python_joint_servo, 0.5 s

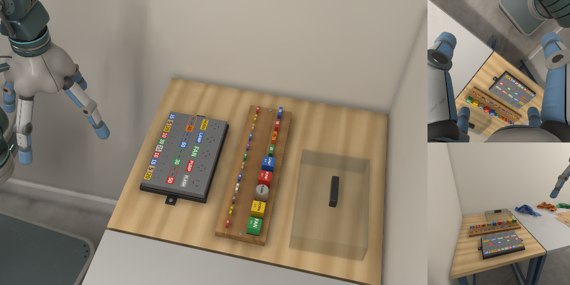R joints 7 -10 -22 98 0 103 -87, 429 -10 1143, 0 0 -100, 0 100 0, 160, tips 0 -93 158, 93 0 158, 0 93 158, -93 0 158. Torso joints 534. Base. Camera 907 -542 1833, -21 62 -75, 94 33 1
arm.servo_j([0.124, -0.174, -0.379, 1.717, 0.000, 1.802, -1.521])
arm.gripper.move(0.160)
arm.move_thumb(0.000, -0.093, 0.158)
arm.move_index(0.093, 0.000, 0.158)
arm.move_middle(0.000, 0.093, 0.158)
arm.move_ring(-0.093, 0.000, 0.158)
torso.move(0.534)
base.move(0.000, 0.000, 0.000)

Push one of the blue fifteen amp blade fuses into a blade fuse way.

arm.servo_j([0.123, -0.174, -0.382, 1.718, -0.001, 1.804, -1.518])
base.move(0.112, 0.003, 0.063)
